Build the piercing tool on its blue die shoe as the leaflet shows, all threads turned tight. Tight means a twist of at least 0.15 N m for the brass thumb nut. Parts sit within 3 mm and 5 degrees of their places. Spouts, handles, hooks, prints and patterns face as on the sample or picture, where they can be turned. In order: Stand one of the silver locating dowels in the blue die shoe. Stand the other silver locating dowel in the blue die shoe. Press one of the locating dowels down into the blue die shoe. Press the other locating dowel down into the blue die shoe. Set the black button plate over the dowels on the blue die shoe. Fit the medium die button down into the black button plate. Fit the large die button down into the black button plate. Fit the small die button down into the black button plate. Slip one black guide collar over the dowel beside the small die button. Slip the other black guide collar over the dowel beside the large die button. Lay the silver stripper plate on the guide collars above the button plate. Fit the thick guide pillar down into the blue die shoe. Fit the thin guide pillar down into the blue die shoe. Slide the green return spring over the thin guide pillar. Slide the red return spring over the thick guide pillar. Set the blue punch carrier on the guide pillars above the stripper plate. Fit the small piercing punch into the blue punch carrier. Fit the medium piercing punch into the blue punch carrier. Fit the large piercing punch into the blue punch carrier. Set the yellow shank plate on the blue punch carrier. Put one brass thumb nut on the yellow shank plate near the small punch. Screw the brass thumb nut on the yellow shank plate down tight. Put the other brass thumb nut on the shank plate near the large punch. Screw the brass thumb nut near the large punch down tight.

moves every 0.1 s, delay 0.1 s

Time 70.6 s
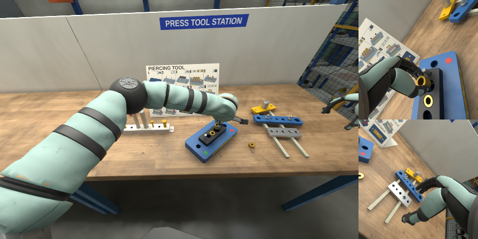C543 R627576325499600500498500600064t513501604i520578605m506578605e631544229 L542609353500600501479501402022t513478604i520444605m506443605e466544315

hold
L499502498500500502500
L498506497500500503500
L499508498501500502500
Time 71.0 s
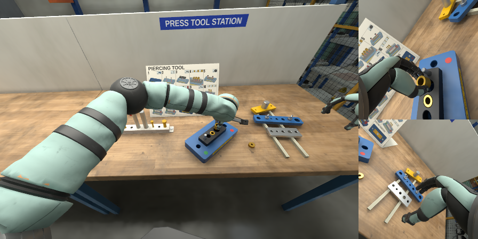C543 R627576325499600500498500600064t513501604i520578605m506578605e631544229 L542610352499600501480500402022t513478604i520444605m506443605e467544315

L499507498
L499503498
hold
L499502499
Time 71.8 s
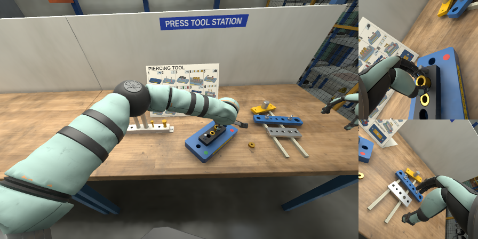C543 R627576325499600500498500600064t513501604i520578605m506578605e631545229 L542612352497600502480501402022t513478604i520444605m505444605e468545315

L499491498e502494499
hold
hold
hold
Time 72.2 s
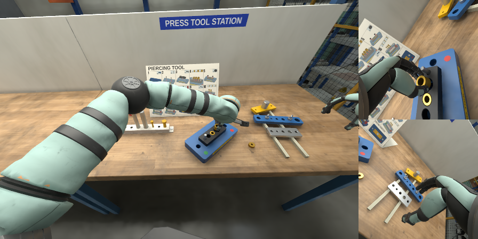C543 R627576325499600500498500600064t513501604i520578605m506578605e631544229 L542610352497600502480501402022t513478604i520444605m506443605e468543315

hold
hold
L498498500
L497498500
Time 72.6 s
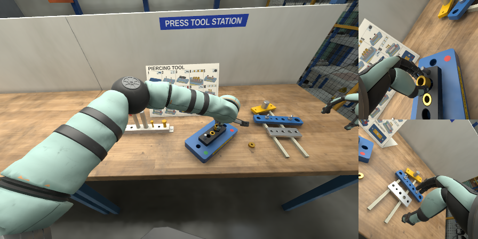C543 R627576325499600500498500600064t513501604i520578605m506578605e631544229 L542610352497600502480501402022t513478604i520444605m506443605e467543315

hold
hold
hold
L500501499499500500500
L501504499498500500500
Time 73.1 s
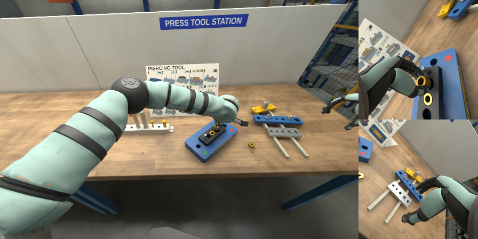C543 R627576325499600500498500600064t513501604i520578605m506578605e631544229 L542611352497600501479500402022t513478604i520444605m506443605e467543315

L500505499
L499505498
L499503498
hold
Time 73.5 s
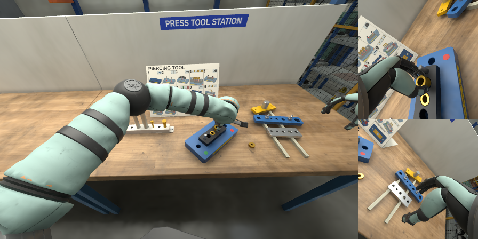C543 R627576325499600500498500600064t513501604i520578605m506578605e631544229 L542613352497600500480499402022t513478604i520444605m505443605e468545315

hold
L499500499t501492499i500503500m499505499
L499498499t500497500i500501500m500502500
L499497500t500501500i500499500m500499500
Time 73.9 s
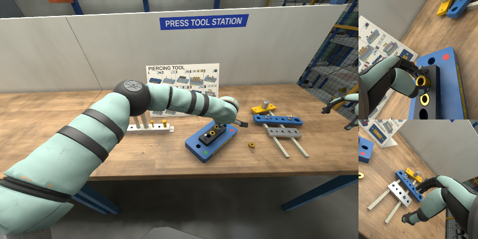C543 R627576325499600500498500600064t513501604i520578605m506578605e631544229 L542612352497600500480499402023t513479605i519444605m505443605e468545315

L499496499i500499500m501498500
L498490499500500498500t500501500i500497500m500498500
L498485499500500497500t500492499i500502500m500504499
L498489499t501478494i499509498m499511497
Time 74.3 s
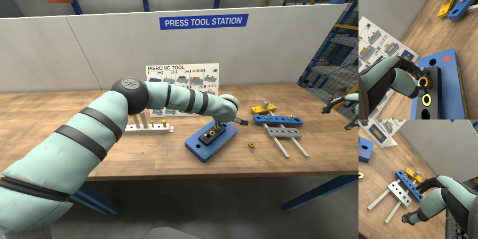C543 R627576325499600500498500600064t513501604i520578605m506578605e630544229 L542609352499600500480499402025t513479605i519442605m505442605e466543315

Lt503467486i499516495m499516493
Lt499502501i501500501m500500501
Lt499511504i501497502m501496502
Lt500502502i500501500m500501501
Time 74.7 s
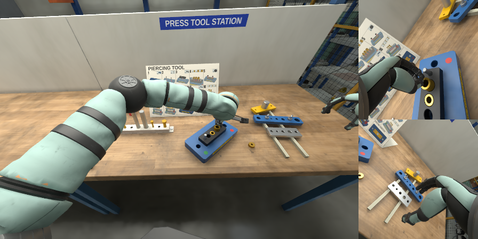C543 R627576325499600500498500600064t513501604i520578605m506578605e631544229 L542608352499600500480499402000t514462600i519450604m505451603e466542315

Lt500506502i500500501m500499501
Lt501493498i500504499m500503499
L498500499t499507502i501499501m500497502
L499505499
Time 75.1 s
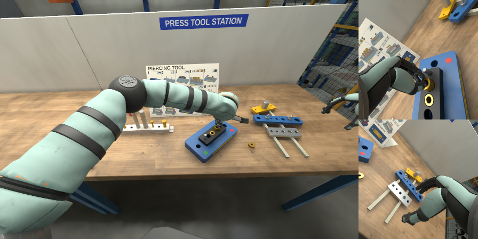C543 R627576325499600500498500600064t513501604i520578605m506578605e631544229 L542608352499600500480499402004t514467603i520450605m505450604e466542315

L499510499i500498501m500498501
L498512499
L498516499
L498520499500500500500t500503501i500498501
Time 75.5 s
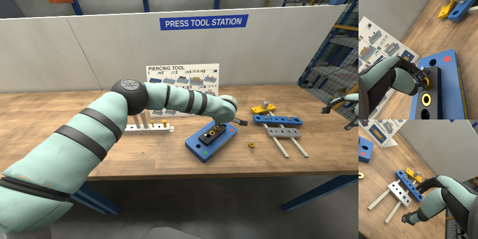C543 R628576325499600500498500600064t513501604i520578605m506578605e631545230 L542612353500600500480500402009t513471604i520450605m505449605e467545316

L498523500i500497501
L499519500t500505502i501497501
L499511500i501496501
L499504499
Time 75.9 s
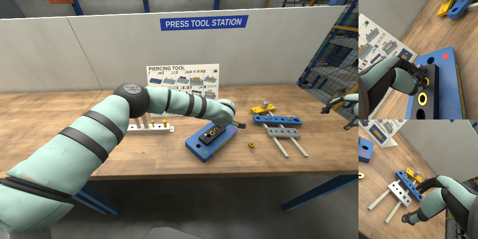C543 R628576325499600500498500600064t513501604i520578605m506578605e631545231 L542615354501600501480501402008t513471604i519451605m505449605e467547317

L499497499t499506502i501495501m500499501
L500491499
L500487498i501496501
L499488497t500499499
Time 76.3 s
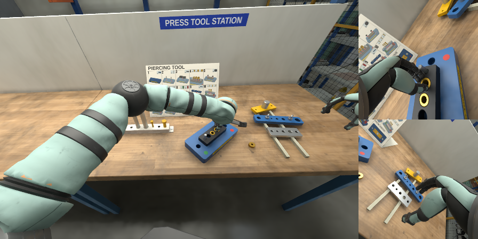C543 R627576325499600500498500600064t513501604i520578605m506578605e630544229 L542612352500600500480500402016t512475606i520447606m505448606e466546315

Li501499500
Lt500497499i501501500
hold
Li500502500
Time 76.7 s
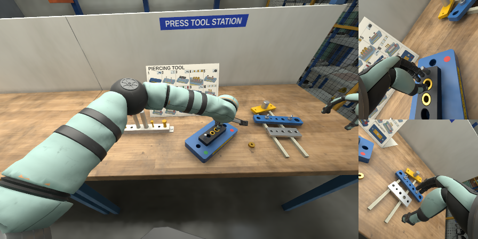C543 R627576325499600500498500600064t513501604i520578605m506578605e631544229 L542611352500600500480500402014t513474605i521446606m505448606e466544316

L498499500
L498494500i499501500
L499485499e501490498
L499479498t500505500i499496500m500495500
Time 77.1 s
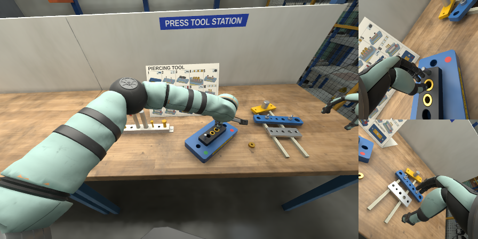C543 R627576325499600500498500600064t513501604i520578605m506578605e631544229 L542609352500600500480500402012t513473605i520448606m505448606e466544315

L498479499t500509500i500491500m500491500
L498486499
L499493499
hold
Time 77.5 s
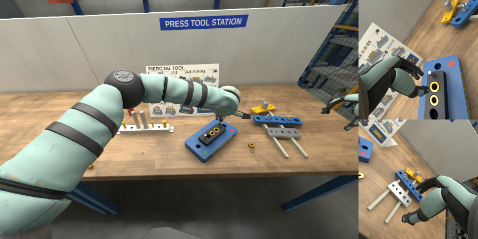C543 R627576325499600500498500600064t513501604i520578605m506578605e631545229 L542603352500600500480500402028t512481605i520440606m505440606e465539315

hold
hold
B498498505
B492493518
B483485535
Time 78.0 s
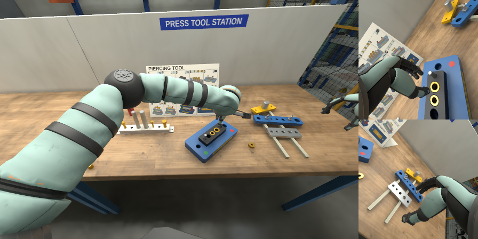C543 R627576325499600500498500600064t513501604i520578605m506578605e631544229 L542603352500600500480500402030t512482605i520439606m505439606e466539314

B476478550
B473475558
B473475557
B476478549
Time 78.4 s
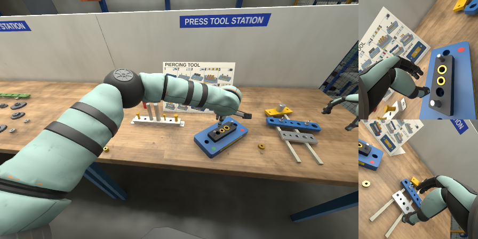C543 R628576324499600500498500600064t513501604i520578605m506578605e631544228 L542602352500600500480500402030t512482605i520439606m505439606e466538315

B483484536
L498501504 B492492519
hold
hold
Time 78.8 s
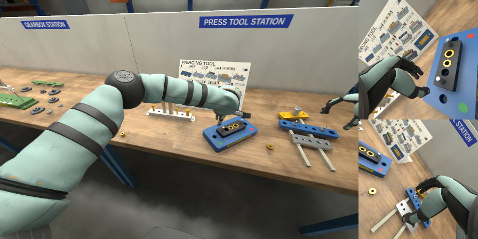C543 R627576326499600500499500600064t513501604i520578605m506578605e630545232 L542602354500600500480500402030t512482605i520439606m505439606e465539317

hold
hold
R500497495500500500500
hold
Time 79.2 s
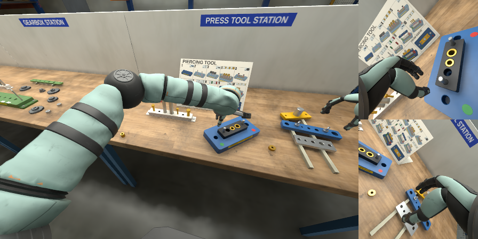C543 R627576325499600500498500600064t513501604i520578605m506578605e631544229 L542602352500600500480500402030t512482605i520439606m505439606e466539314

hold
hold
hold
L492491499500498500500
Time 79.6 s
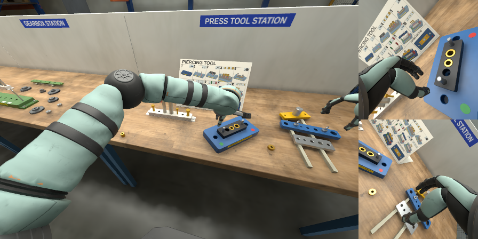C543 R627576325499600500498500600064t513501604i520578605m506578605e630545229 L542603353500600500480500402030t512482605i520439606m505439606e465539315

L483484499500497500500
L471484499500494500500
L459487500500491500500
L452491501500489500500
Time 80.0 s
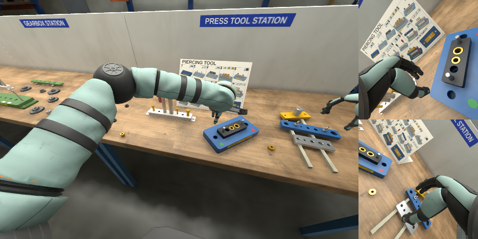C543 R627576325499600500498500600064t513501604i520578605m506578605e630545229 L532597353500600500487500401030t512482605i520439606m505439606e455533316

L449494502500489500500
L448496502500489500500
L447497501499488500500
L447499501499488501500
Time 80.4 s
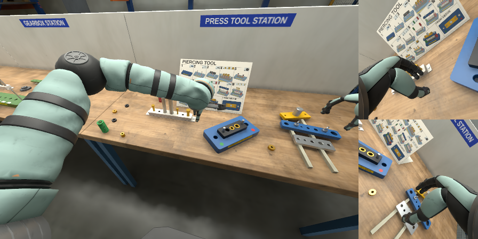C543 R627576325499600500498500600064t513501604i520578605m506578605e631545229 L514595354501600501501501400030t512482605i520439606m505439606e443529316

L447500501500488501500
L447501501500488501500
L447503501499488501500e469497491
L447504502499488500500e470496489
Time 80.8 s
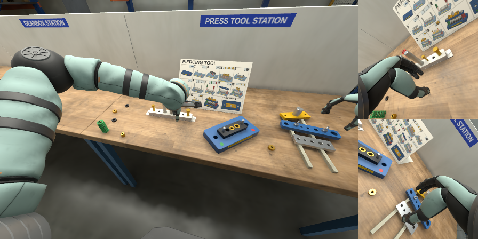C543 R628576325499600500498500600064t513501604i520578605m506578605e631545229 L491596354500600501519501402030t512482605i520439606m505439606e426526313

L448504502500488500500e469499488
L448505501500488501500
L448507501500488501500
L449508501500489500500
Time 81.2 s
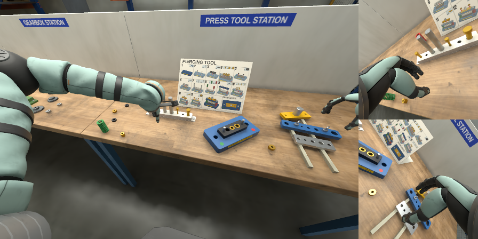C543 R628576325499600500498500600064t513501604i520578605m506578605e631544229 L468598355500600501537500407030t512482605i520439606m505439606e411525307

L450509501500489500500
L450511501500488500500
L451512501500489501500
L451515501500489501500
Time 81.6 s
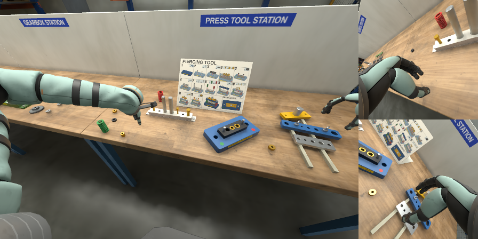C543 R628576325499600500498500600064t513501604i520578605m506578605e631544229 L443603356501600501554500416030t512482605i520439606m505439606e396529298

L454518501500489500500
L461522501500491500500
L469524500500493501500
L481521500
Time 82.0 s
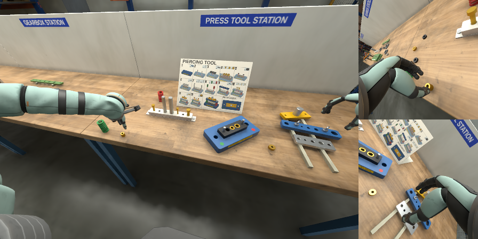C543 R628576325499600500498500600064t513501604i520578605m506578605e631544229 L426611357501600500565500424030t512482605i520439606m505439606e391532295

L491515500501498500500e502505504
L497508499e503502504
L500501498500500500500e503500503
hold
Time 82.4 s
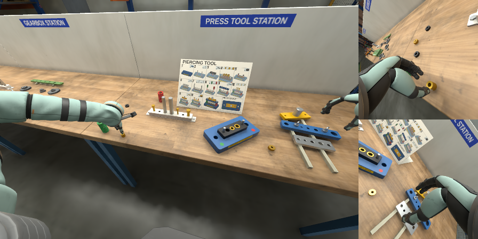C543 R628576325500600500498500600064t513501604i520578605m506578605e631545229 L420620357500600501569500427030t512482605i520439606m505439606e391535295

hold
hold
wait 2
L501498499
hold
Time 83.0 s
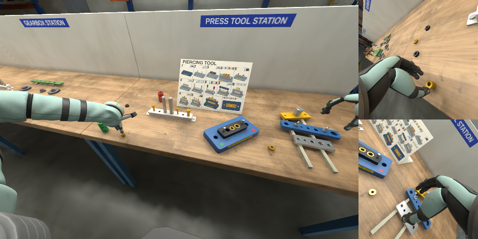C543 R628576325500600500498500600064t513501604i520578605m506578605e631545229 L420619357500600500568500427030t512482605i520439606m505439606e391535295

hold
hold
L500506499
L500513500
L500514500
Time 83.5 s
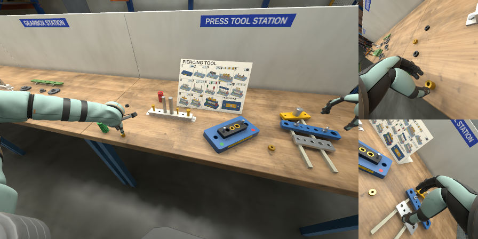C543 R628576325500600500498500600064t513501604i520578605m506578605e631545229 L421620357500600500568500427030t512482605i520439606m505439606e391536296

L500512499t500496500i500505500m500504500
L499507499t500494500i500507500m500506500
L499502499t500494500i500507500
Lt500495500i500508500m500506500
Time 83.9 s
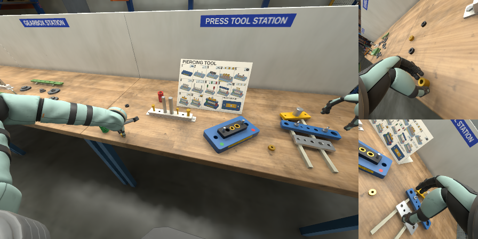C543 R628576325500600500498500600064t513501604i520578605m506578605e631545229 L421626357500600500568500427022t513478605i520444606m505443606e393538298

Lt500495500i500507500m500506500
Lt500495500i500508500m500506500
Lt500498499i500504499m500502499
Lt501494498i499504498m500502498
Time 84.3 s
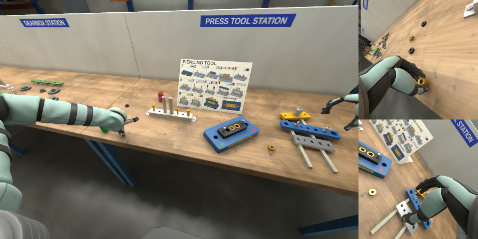C543 R628576325500600500498500600064t513501604i520578605m506578605e631545229 L421626358500600500568500427015t512476605i521449607m505448606e393538298

Lt501489496i498505497m500503497
Lt502486496i498506498m500505498
hold
L500496499i499507498
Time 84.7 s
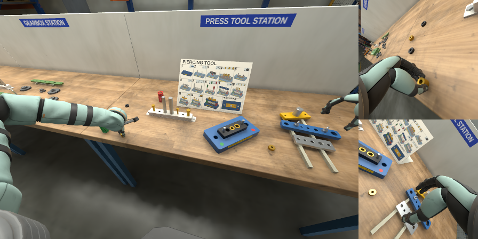C543 R628576325500600500498500600064t513501604i520578605m506578605e631545229 L421626357500600500568500427013t512475604i520450606m505448605e393538298

L501487499t501489497
L505477499500501500500
L518470498500504500500
L531468497500507500500
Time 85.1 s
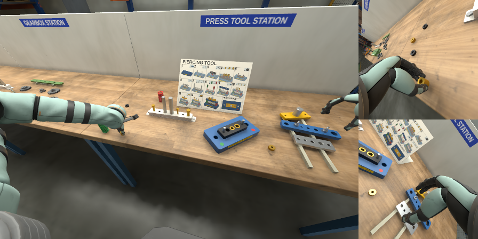C543 R628576325500600500498500600064t513501604i520578605m506578605e631545229 L422621357500600500568500427013t512474604i521450606m505448605e392536297

L541471497500509500500
L547475497500511500500e518488512
L549479498500511500500e523488515
L550482498500511499500
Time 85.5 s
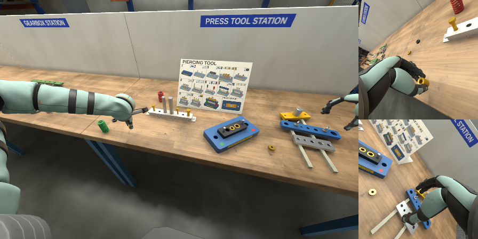C543 R628576325500600500498500600064t513501604i520578605m506578605e631545229 L439609357500600501557501418013t512474604i521450606m505448605e397531300

L551485497500512499500
L552487496500512500500
L552488497500512499500
L552489497500512499500
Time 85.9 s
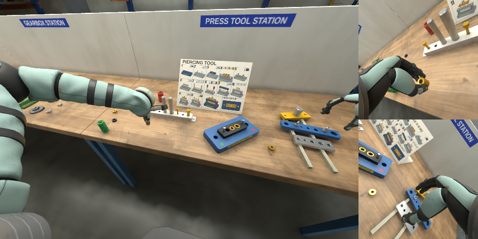C543 R628576325500600500498500600064t513501604i520578605m506578605e631545229 L462603356500600501542501409013t512474604i521450606m505448605e409528307

L552491497500512499500
L552492497500512499500
L552493497500512499500
L552494497500512499500e539502509
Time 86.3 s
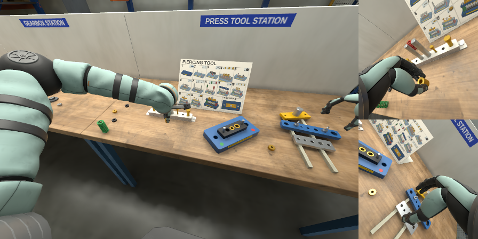C543 R628576325500600500498500600064t513501604i520578605m506578605e631545229 L486599355501600500524500403013t512474604i521450606m505448605e424527313

L551495497500512499500
L552496497500512499500t502489497
L552498497500512499500
L552499497501512499500
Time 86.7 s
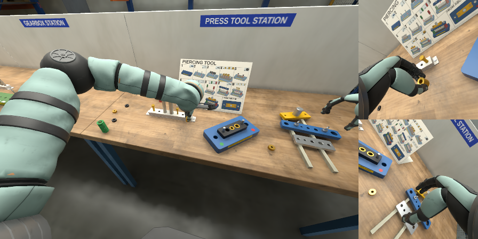C543 R628576325500600500498500600064t513501604i520578605m506578605e631545229 L510597354501600499506499400013t512474604i521450606m505448605e441529316

L551500497501512499500
L551502498500512499500
L551506498500512498500
L549510498501512498500
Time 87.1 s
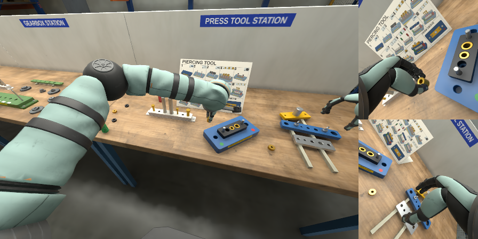C543 R627576325500600500498500600064t513501604i520578605m506578605e631544229 L534598353501600499487499401013t513474604i521450606m505448605e459535316

L542515498501510499500
L533520498501508499500
L517520499501505499500
L504518500
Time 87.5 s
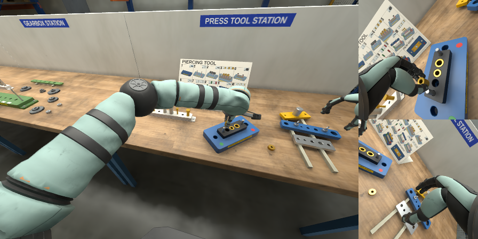C543 R627576325499600500498500600064t513501604i520578605m506578605e630544229 L554606351501600498471499404013t513475604i521450606m505448605e475547312

L498510501e504506498
L497502500
hold
hold
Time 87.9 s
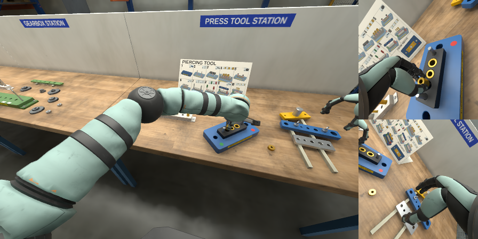C543 R627576325500600500498500600064t513501604i520578605m506578605e631545229 L555611352502600499471499404013t513475604i521450606m505448605e476548311

hold
hold
L497498500
hold
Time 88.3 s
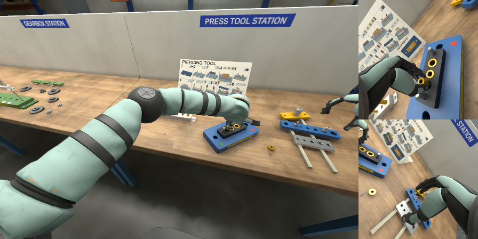C543 R627576325499600500498500600064t513501604i520578605m506578605e630545229 L555611352502600499471499404013t513475604i521450606m505448605e476548311

L497498499
hold
hold
hold
L500501498501500500500
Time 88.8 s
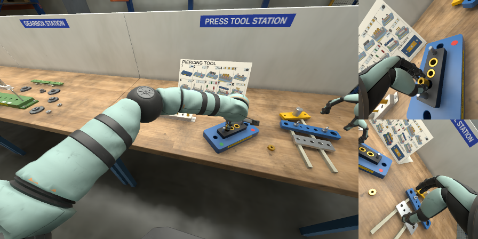C543 R627576325499600500498500600064t513501604i520578605m506578605e630545229 L554611352502600499471499404013t513475604i521450606m505448605e476548312

L500504497502500499500
L499506498502500499500i498508497
L498505499
L499502499
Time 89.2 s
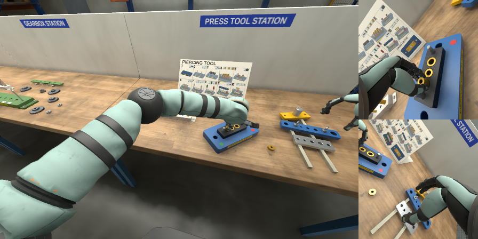C543 R627576325499600500498500600064t513501604i520578605m506578605e630545229 L555613352503600501471502404013t513475604i521450606m505448605e476549312

hold
hold
hold
L498499499t502491498i499505499m500503499
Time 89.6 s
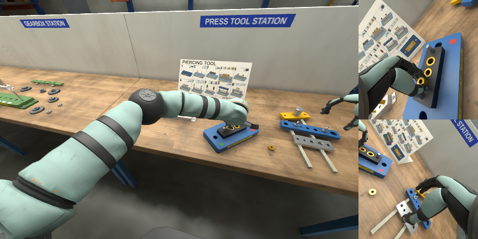C543 R627576325499600500498500600064t513501604i520578605m506578605e631545229 L555614352503600501471502404013t513475604i521451606m505448605e476549312

L498498499t501497499i500502499m500501499
Lt500501500i500499500m500499500
L499496499t500501500m500499500
L499489498500500501500t500502500i499498500m500498500
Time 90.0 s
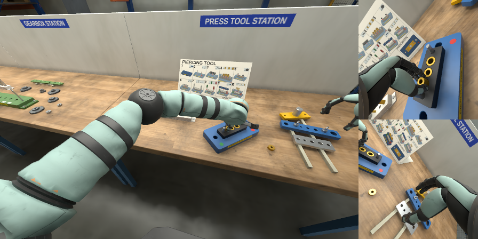C543 R627576325499600500498500600064t513501604i520578605m506578605e630545229 L555613352502600501471502404015t513476605i521449606m505447605e476549312

L499484498499500502500t500492499i498505499m500503499
L498489498499500502500t502477492i497513495m499511495
Lt504466484i496519492m499517492
L499499499t500502501i501500500m500500501
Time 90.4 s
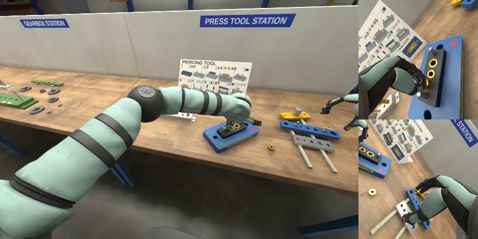C543 R627576325499600500498500600064t513501604i520578605m506578605e630545229 L555609352500600500471500404000t513462600i518456603m505455602e476547311

Lt500507503i502497501m500495503
Lt502494498i503505498m500501500
Lt500504502i502499501m500499502
Lt501495499i500501500m500502500
